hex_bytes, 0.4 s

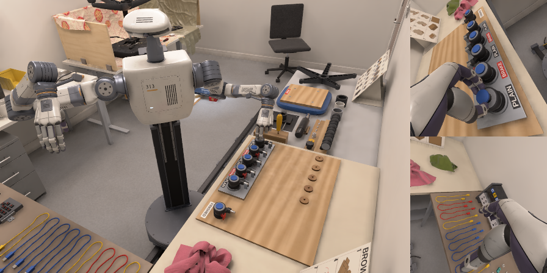R -503 543 789, 0 100 0, 25 0 -97, 96, tips 15 -12 123, 21 106 124, 4 106 125, -13 107 122, -28 104 102. L 235 864 1209, 0 100 0, 33 0 94, 23, tips 15 -28 124, 24 -67 125, 7 -65 125, -10 -43 56, -22 -42 51. Base. Camera 959, -3 58 81, 100 5 0

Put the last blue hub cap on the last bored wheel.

8008008008008008000008008008008008008008008008008008008008008008008148038637F6826802E8B800800800800800800800800800800800800800800800800800800
